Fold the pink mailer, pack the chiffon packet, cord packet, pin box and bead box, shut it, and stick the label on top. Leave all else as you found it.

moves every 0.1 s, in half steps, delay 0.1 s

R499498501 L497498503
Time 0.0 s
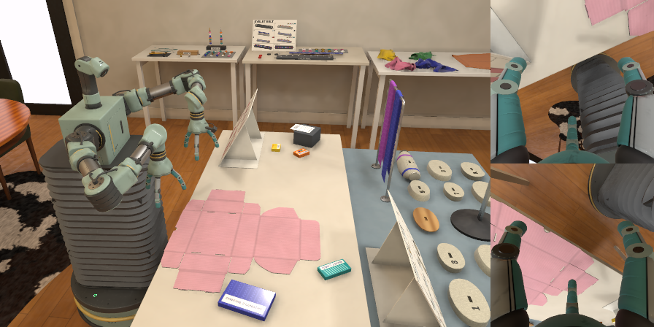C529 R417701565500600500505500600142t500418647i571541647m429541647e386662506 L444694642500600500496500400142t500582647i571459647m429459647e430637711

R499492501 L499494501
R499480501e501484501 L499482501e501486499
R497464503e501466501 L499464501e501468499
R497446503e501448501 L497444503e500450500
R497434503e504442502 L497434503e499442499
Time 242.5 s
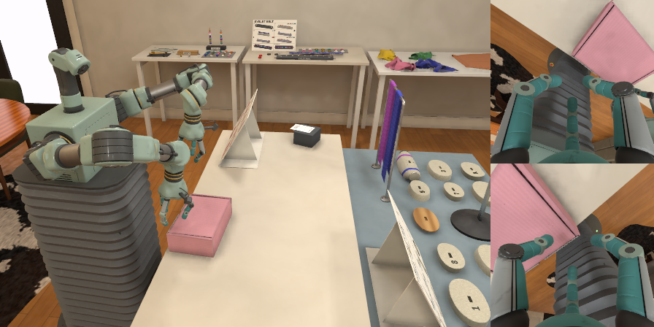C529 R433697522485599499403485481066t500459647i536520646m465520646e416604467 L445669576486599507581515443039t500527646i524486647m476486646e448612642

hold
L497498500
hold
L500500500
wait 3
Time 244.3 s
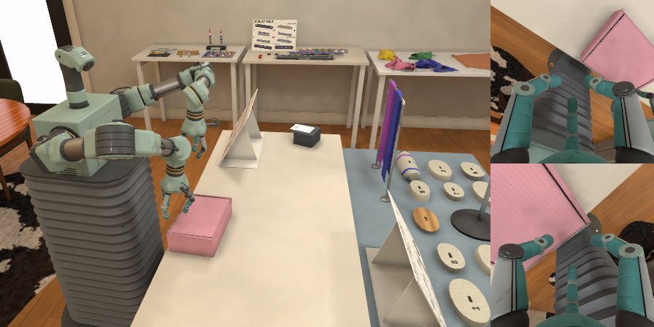C529 R433697532485599500403485483066t500459647i536520646m465520646e414604478 L445669587487599507580515441040t500528646i524486647m476486646e450612653

B493550488
B492555487
B492560486
B492564485
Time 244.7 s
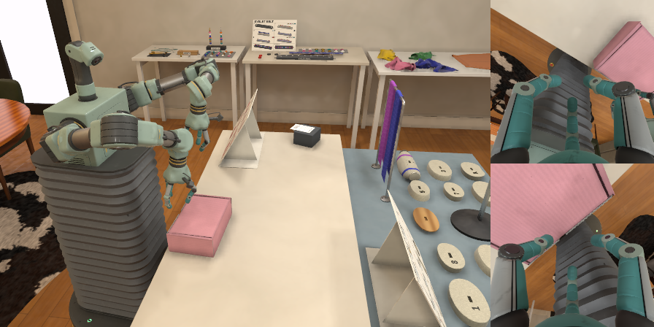C529 R432697548485599500402485486066t500459647i536520646m465520646e412604495 L447669602487599508578515439040t500528646i524486647m476486646e454612668

B492567484
B491570483
B490573482
B490575482
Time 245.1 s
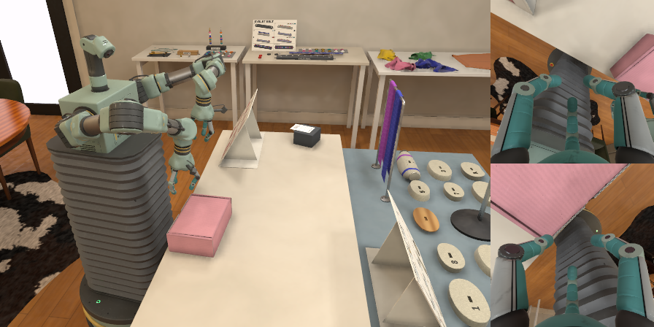C529 R433697571485599501402485490066t500459647i536520646m465520646e411604518 L450669625487599508575515436040t500528646i524486647m476486646e460612690

R497496503 B490577482
B490578481
B490579481
B490579481
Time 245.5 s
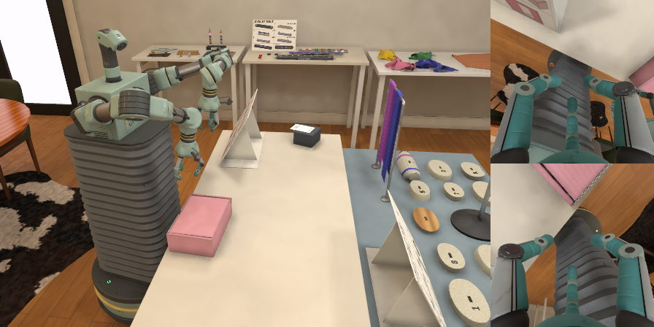C529 R435696597485599502401485495066t500459647i536520646m465520646e410604545 L454669650488599509572515432040t500528646i524486647m476486646e468612714

B490580481
B490579480
B491578481
B491575482
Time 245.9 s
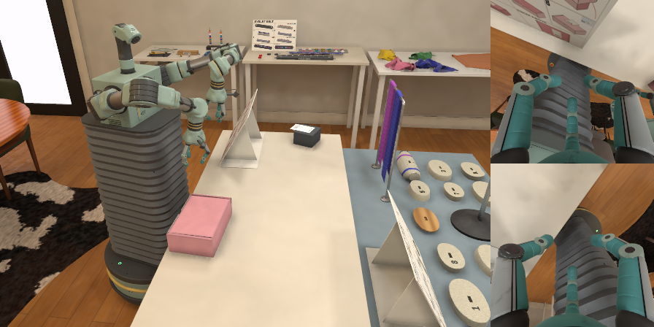C529 R438696624485599502401485501066t500459647i536520646m465520646e411604574 L461669675488599510568515428040t500528646i524486647m476486646e478612739

B491574483
B490571483
B491568483
B492564484
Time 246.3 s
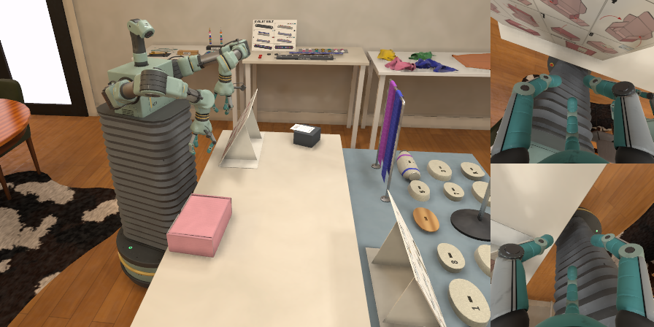C529 R443696649485599503401485506066t500459647i536520646m465520646e413604600 L468669699488599510564515425040t500528646i524486647m476486646e488612762

B492561485
B492557487
B493552488
B494547489
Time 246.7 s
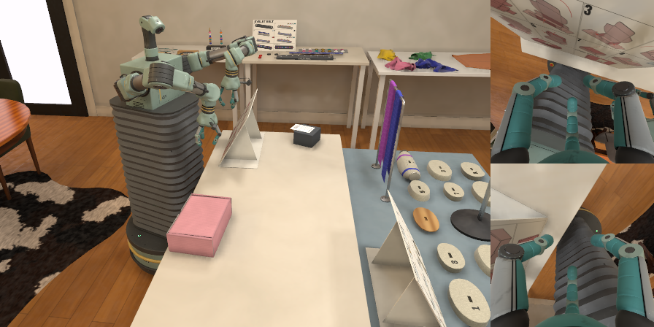C529 R448696670485599503402485510066t500459647i536520646m465520646e415604622 L475669719489599510561515422040t500528646i524486647m476486646e497612781

B494542489
B495536491
B496530493
B497524494
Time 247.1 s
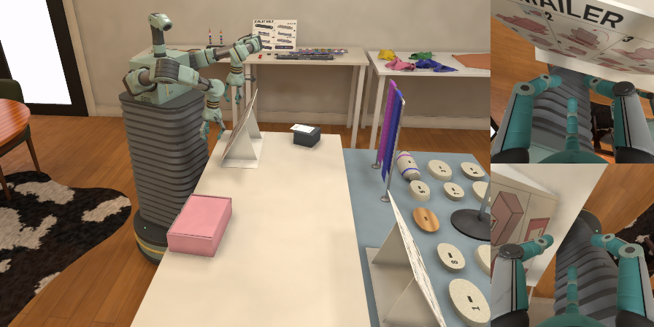C529 R452696684485599504402485513066t500459647i536520646m465520646e418604637 L480669733489599511559515420040t500528646i524486647m476486646e504612793

B497519495
B498513497
hold
hold
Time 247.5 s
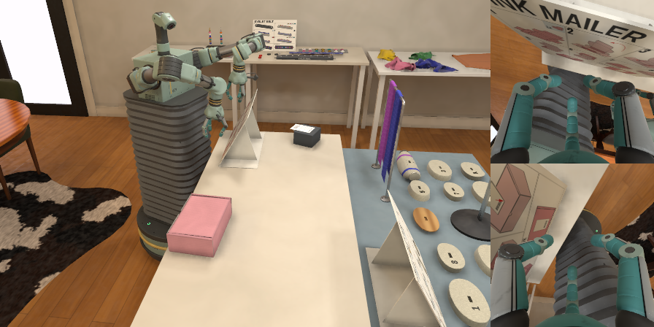C529 R454696691485599504402485514066t500459647i536520646m465520646e419604644 L483669739489599511558515420040t500528646i524486647m476486646e508612799

hold
hold
hold
hold
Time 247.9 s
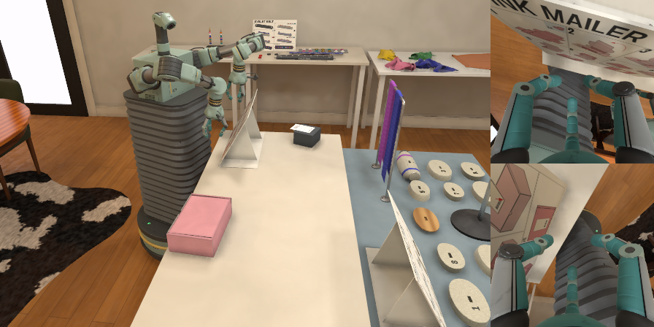C529 R453697691485599504402485514066t500459647i536520646m465520646e419604645 L482669738489599511558515420040t500528646i524486647m476486646e508612800

L527470500492512494500
L554442494485524487500
L577420492478534479500
L580422495478536479500
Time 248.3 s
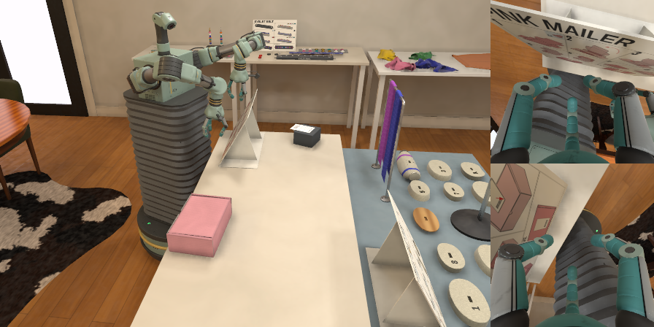C529 R454696691485599504402485514066t500459647i536520646m465520646e419604645 L487666738493599508553511416040t500528646i524486647m476486646e507609802

L579430498477536478500
L579442501478536479500
L576456504477536478500
L575468505478536479500
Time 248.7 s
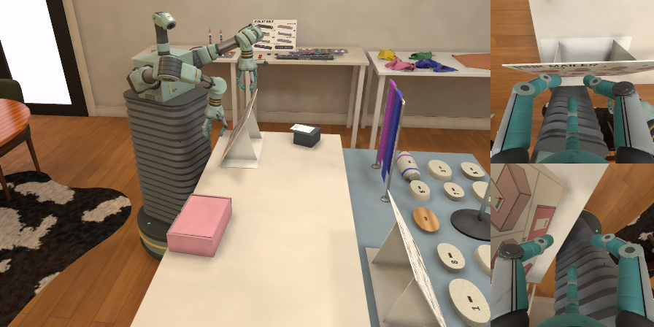C529 R453696691485599504402485514066t500459647i536520646m465520646e419604645 L501653737506600495535493406040t500528646i524486647m476486646e504602810

L570482509477536478500
L568492509478536479500
L566504513477536478500
L566510516477536478500
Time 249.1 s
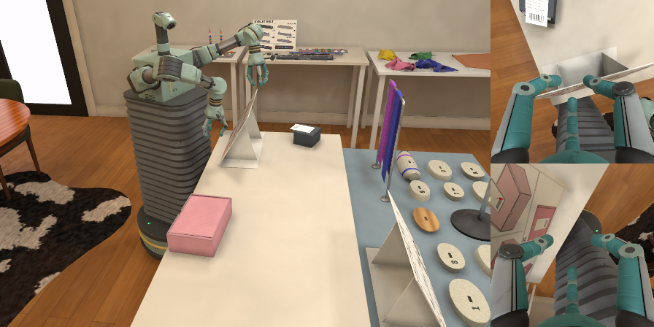C529 R454696691485599504402485514066t500459647i536520646m465520646e419604645 L514650738515597480512478403040t500528646i524486647m476486646e504604819

L566516519477536478500
L564522523478536479500
L564530526478536479500
L564536528478536479500
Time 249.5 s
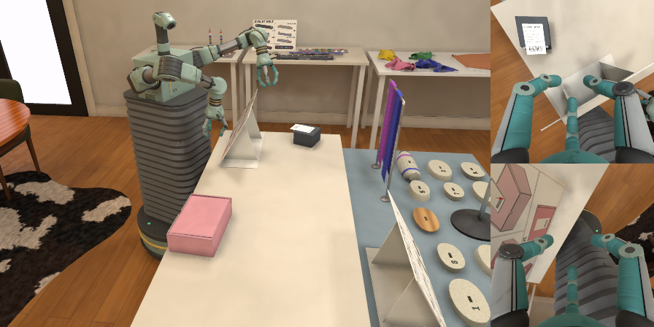C529 R454696691485599504402485514066t500459647i536520646m465520646e419604645 L526652740521591464488465407040t500528646i524486647m476486646e504612830

L564544531477536478500
L564550534477536478500
L563558537477536478500
L562566541478536479500
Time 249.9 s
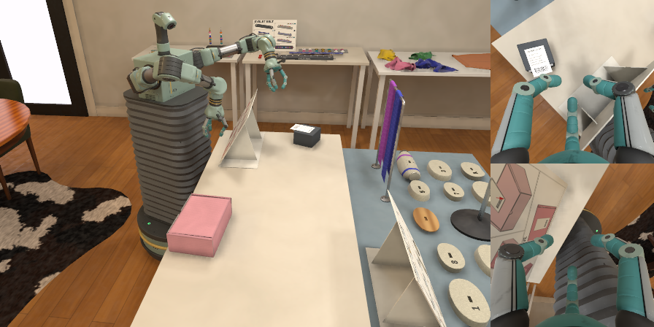C529 R454696691485599504402485514066t500459647i536520646m465520646e419604645 L537659745522582448464457417040t500528646i524486647m476486646e503624842

L562576544478536479500
L560582545477536478500
L559592549477536478500
L557598551477536478500
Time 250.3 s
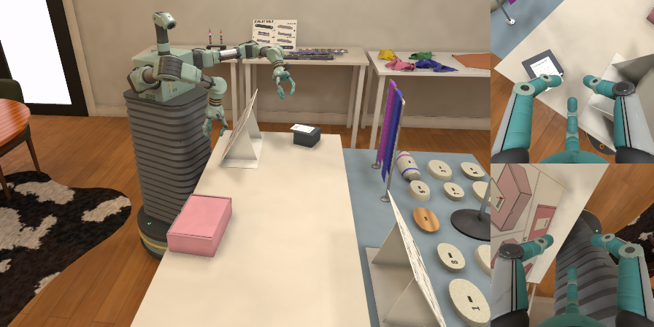C529 R454696691485599504402485514066t500459647i536520646m465520646e419604645 L548672752519572433442453433040t500528646i524486647m475486646e500636851

L554606553478536479500
L551610551478534479500
L546614550481534479500
L540608547481530479500
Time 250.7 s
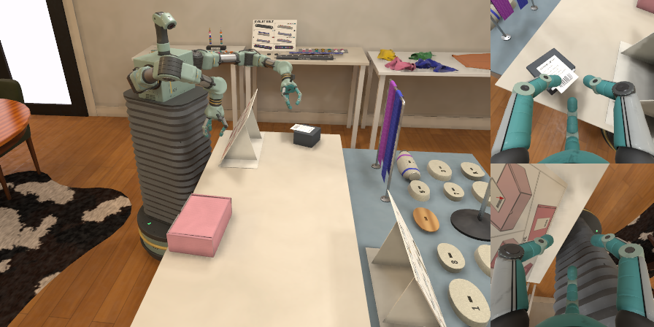C529 R454696691485599504402485514066t500459647i536520646m465520646e419604645 L558689761511561421425454453040t500528646i524486647m475486646e498648853

L525576534487522485500
hold
hold
hold
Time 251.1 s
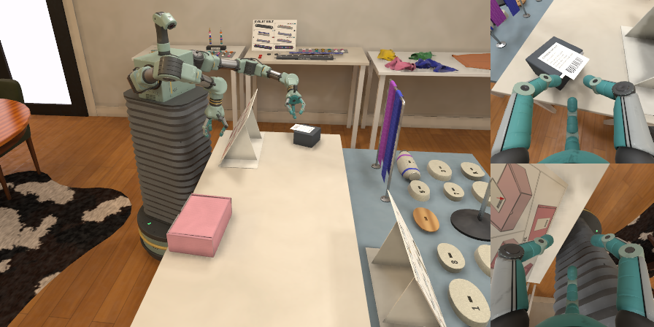C529 R454696691485599504402485514066t500459647i536520646m465520646e419604645 L564704767505553415415457469040t500528646i524486647m475486646e498659848

hold
hold
hold
L499496499
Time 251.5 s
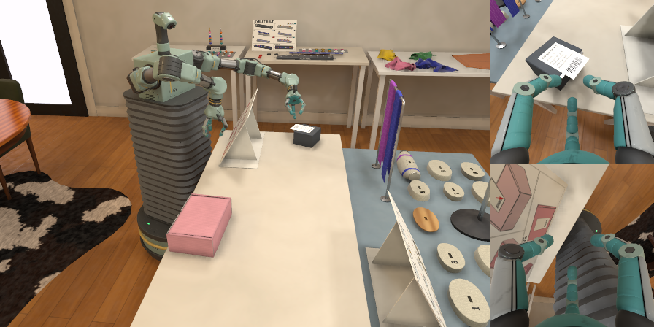C529 R454696691485599504402485514066t500459647i536520646m465520646e419604645 L563704767505553415415457469040t500528646i524486647m475486646e498659848

L497496497
hold
hold
hold
L492516464500498500500t500496500i496502500m503502500
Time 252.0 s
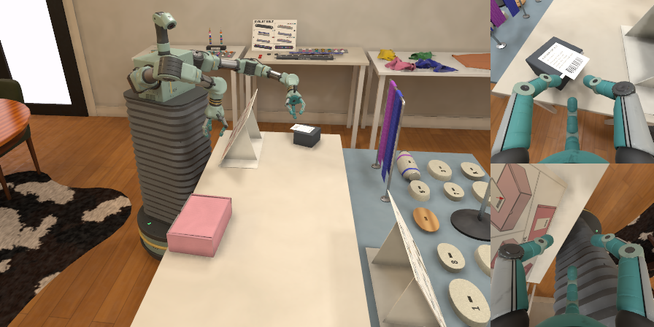C529 R454696691485599504402485514066t500459647i536520646m465520646e419604645 L563704767505553415415457469040t500528646i524486647m475486646e498659848

L488536430500496500500m504502500
L485544419500496500500t500496500m504502500
L492534434t500497499i495503498m505502498
L498524456t500499500i499501500m501501500
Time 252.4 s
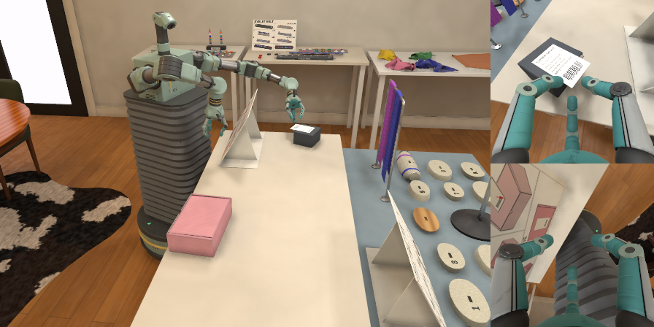C529 R454696691485599504402485514066t500459647i536520646m465520646e419604645 L562709758506553415416457468033t500524646i521488647m479488646e499662843

L499516466t500497499i495503498m504503498
L500510479t500493498i492505497m508505497
Lt500501501i502499501m499499501
L497498497
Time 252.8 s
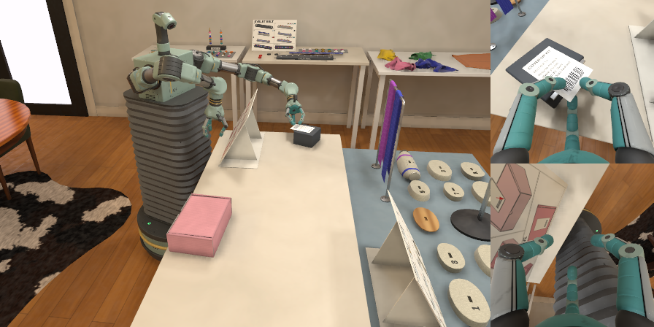C529 R454696691485599504402485514066t500459647i536520646m465520646e419604645 L563713752506553415416457467022t500520645i515491645m484491644e501665839

Lt500499501i500500502m499499502
Lt500496500m503501501
Lt500495500i496503500m504502500
Lt500496500i495503500m504502500
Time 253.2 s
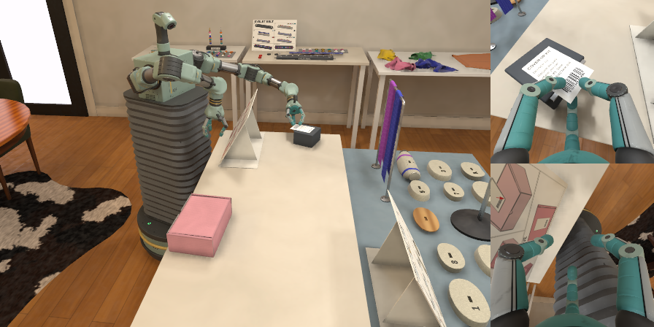C529 R454696691485599504402485514066t500459647i536520646m465520646e419604645 L563713751506553415416457467023t500519646i516490647m483490646e501665838

Lt500495500m504503500
Lt500495500i495503500m504503500
Lt500495500i495503500m504503500
Lt500495500i495503500m504503500
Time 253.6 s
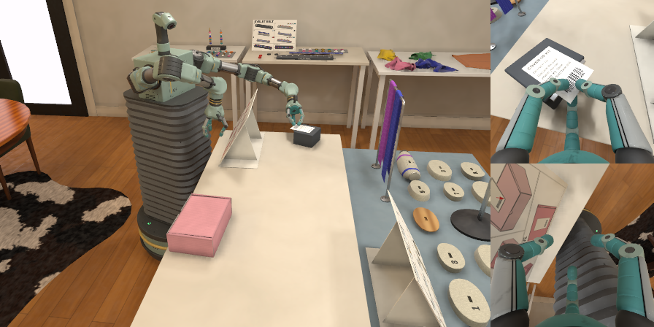C529 R454696691485599504402485514066t500459647i536520646m465520646e419604645 L563713751506553415416457467012t500514646i512493647m487493647e501665838

Lt500495500i494503499m505503500
Lt500495500i493503499m506503500
Lt500495500m502500499
Lt500496498i491503495m507503496
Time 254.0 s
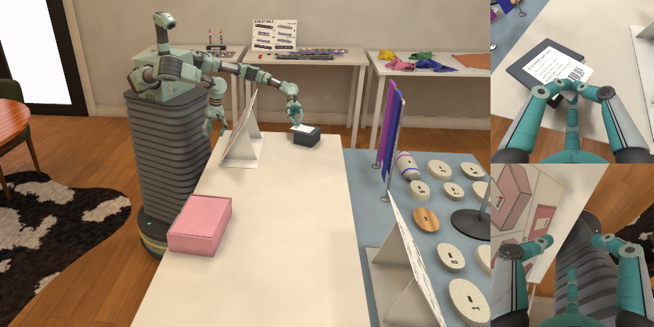C529 R454696691485599504402485514066t500459647i536520646m465520646e419604645 L563713752507553415416457467003t500508647i510497648m490495648e501665838

Lt500492494i485506490m513507491
Lt500489492i481509486m517510488
Li482508488
Lt500491495i484507490m513508492
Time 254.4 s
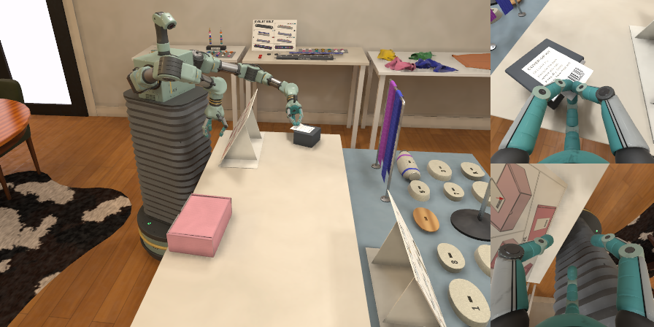C529 R454696691485599504402485514066t500459647i536520646m465520646e419604645 L563713751506553415416457467000t500506646i508498647m492496646e501665838

L497496500t500493496i487505492m510507494
L500484497
L504470496
L509456492
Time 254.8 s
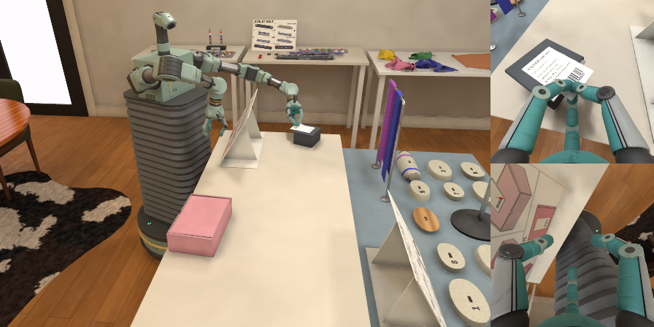C529 R454696691485599504402485514066t500459647i536520646m465520646e419604645 L563713751506553415416457467000t500507645i508498647m493496646e501665838

L515448489t500492496i486506492m511506494
L519446485
L521440484
L515428487i487506492e518458481
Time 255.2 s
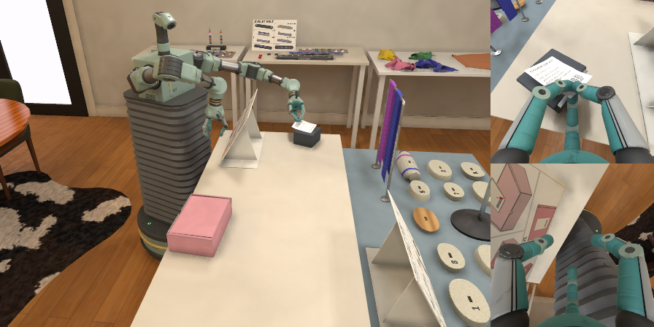C529 R454696691485599504402485514066t500459647i536520646m465520646e419604645 L565706750506553415416457467000t500507646i507498647m493496646e502661837

L507416493e513454494
L501432499
L497460500
hold
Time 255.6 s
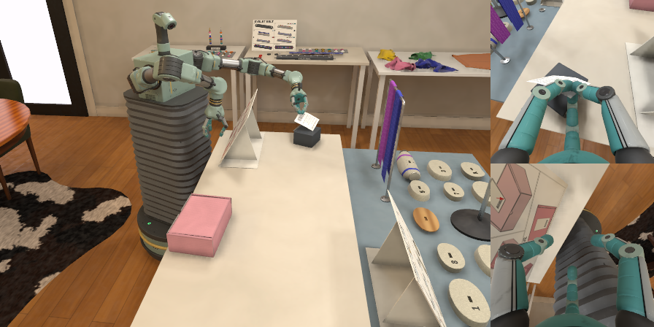C529 R454696691485599504402485514066t500459647i536520646m465520646e419603645 L568694748507553415416457467000t500507646i507498647m493496646e504654836

hold
hold
L496456498
L496414498
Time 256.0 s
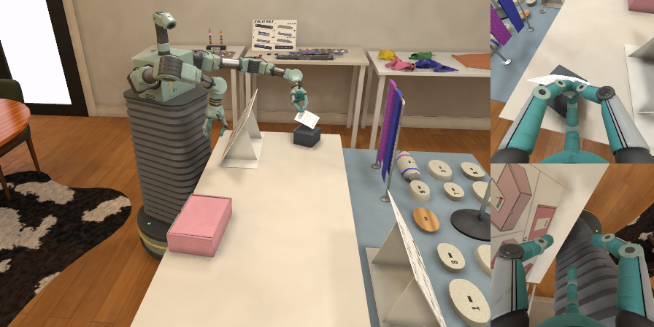C529 R454696691485599504402485514066t500459647i536520646m465520646e419604645 L568692748506553415416457467000t500507646i507498647m493496646e505654836

L497376500
L496372501
L496372501
L496372498
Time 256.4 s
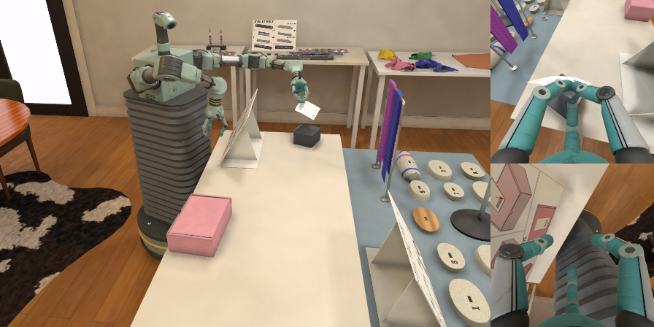C529 R454696691485599504402485514066t500459647i536520646m465520646e419604645 L568676748507553415416457467000t500507646i507498647m493496646e505646838

L496372498
L496380498
L496414498
L496454498
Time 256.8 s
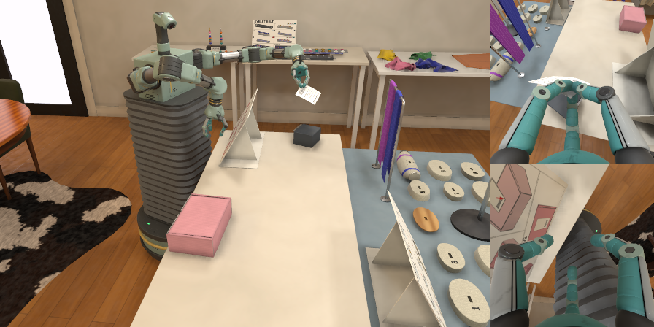C529 R454696691485599504402485514066t500459647i536520646m465520646e419604645 L568655748507553415416457467000t500507646i507498647m493496646e506636837

hold
L497496500
hold
hold
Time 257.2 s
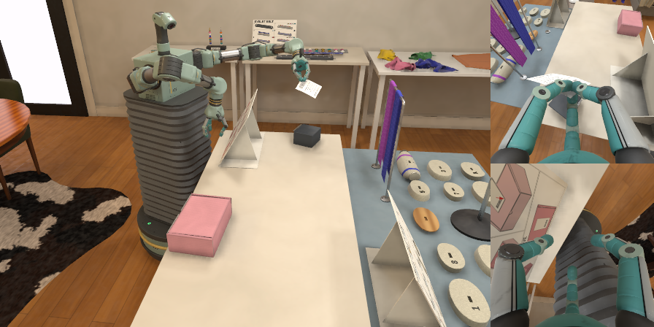C529 R454696691485599504402485514066t500459647i536520646m465520646e419604645 L568650748506553415416457467000t500507646i507498647m493496646e506633836

hold
L494496500
hold
L494496500
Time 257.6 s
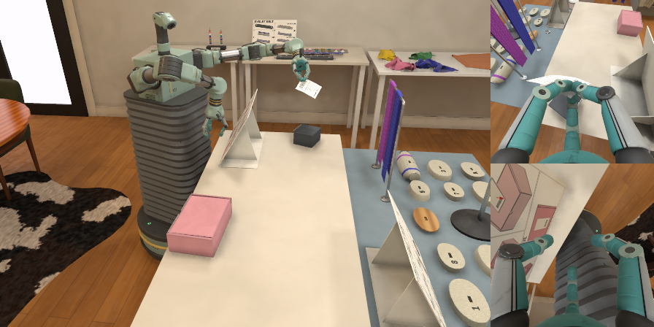C529 R454696691485599504402485514066t500459647i536520646m465520646e419604645 L568650748506553415416457467000t500507646i507498647m493496646e506633836

hold
hold
hold
B500497501
B500492502
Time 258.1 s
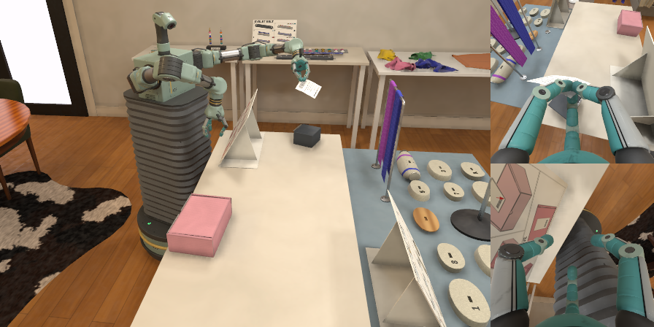C529 R454696691485599504402485514066t500459647i536520646m465520646e419604645 L568650748507553415416457467000t500507646i507498647m493496646e506633837

B501486504
L492496494 B501480505
B501473507
B501467509
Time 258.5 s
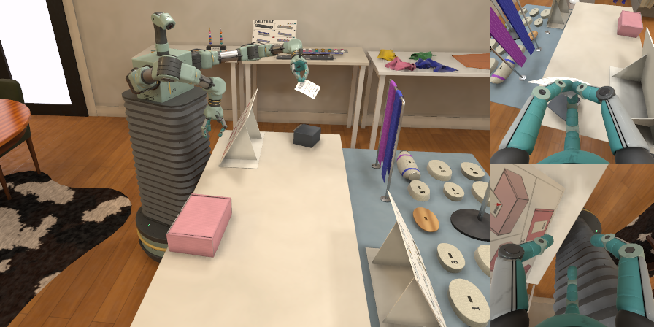C529 R452696688485599504402485513066t500459647i536520646m465520646e418604640 L566650746507553415416457466000t500507646i507498647m493496646e503633833

B502462510
B502457512
B502452513
B503447515
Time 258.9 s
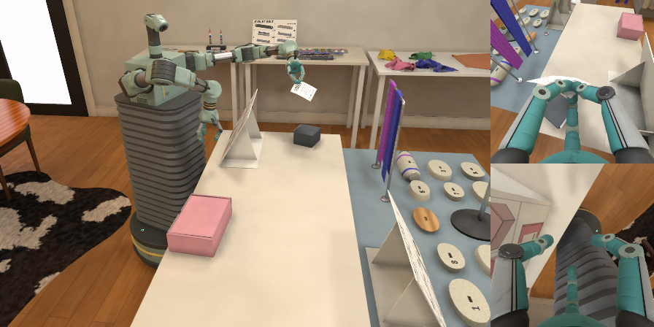C529 R448696677485599504402485510066t500459647i536520646m465520646e415604628 L559650738510553416417457464000t500507646i507498647m493496646e495633824

B503442515
B503438517
B503434518
B504431519
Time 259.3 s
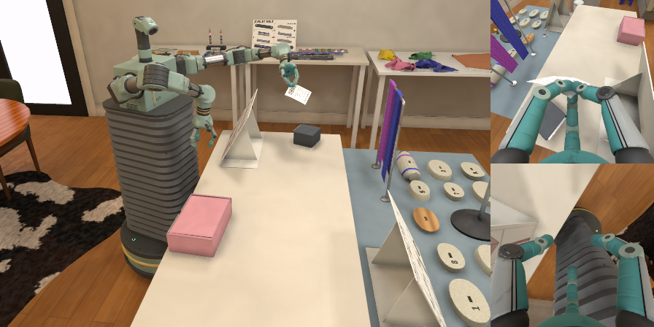C529 R441696659485599503401485506066t500459647i536520646m465520646e410604610 L551650725513553416419457461000t500507646i507498647m493496646e482633808

B504427519
B504425520
B504423521
B505421521
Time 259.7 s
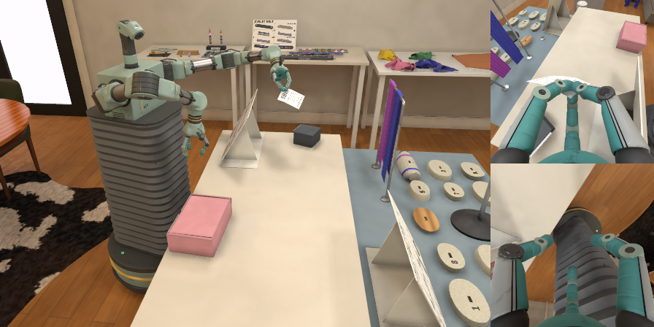C529 R434696637485599502401485501066t500459647i536520646m465520646e406604586 L540650708518553417421457456000t500507646i507498647m493496646e467633788

B505420521
B505419522
B504419522
B505418522
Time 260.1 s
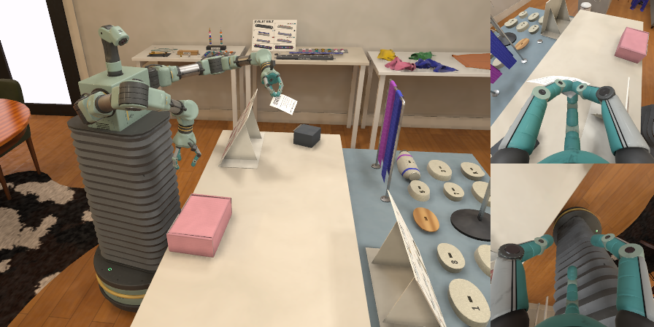C529 R428696611485599501401485495066t500459647i536520646m465520646e403604559 L529650689523553418424457452000t500507646i507498647m493496646e452633764

B505419522
B505421522
B504423521
B504424520
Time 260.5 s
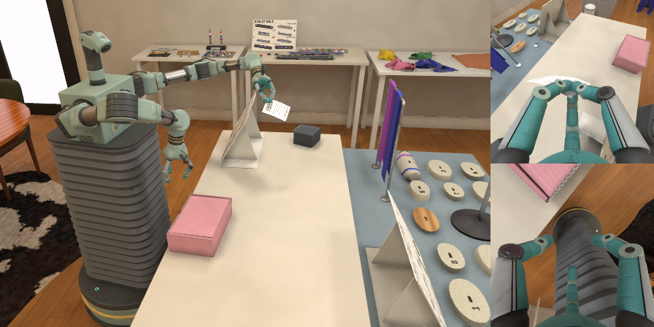C529 R423696585485599500402485489066t500459647i536520646m465520646e402604532 L520650669528553420427457447000t500507646i507498647m493496646e438633739

B504426520
B504429519
B503433518
B503437517
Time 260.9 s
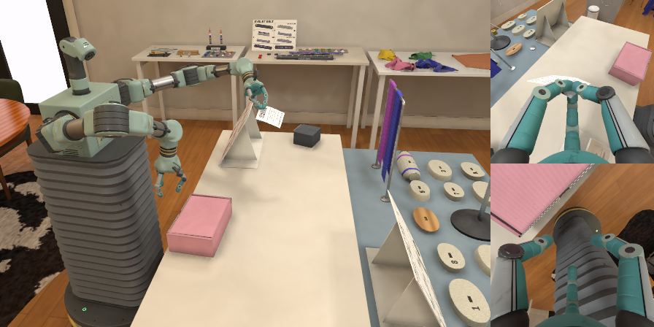C529 R420696561485599500403485484066t500459647i536520646m465520646e402604507 L512650650532553421430457443000t500507646i507498647m493496646e426633716

B503441517
B503445515
B503449514
B502454512
